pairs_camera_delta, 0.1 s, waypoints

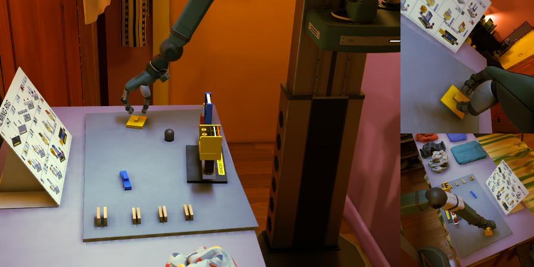R -208 -80 1916, -1 89 45, -99 -6 9, 27, tips 15 26 125, 24 68 125, 6 68 126. Base. Camera 885, 4 -89 -46

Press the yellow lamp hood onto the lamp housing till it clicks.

position x=-3 y=+4 z=+4 rotation rx=-0.8 ry=+0.6 rz=+1.6 grip=-1 thumb thumb_x=+0 thumb_y=+0 thumb_z=+0 middle middle_x=+0 middle_y=+0 middle_z=+0 | base forward=+0 left=+0 turn_left=+0.0
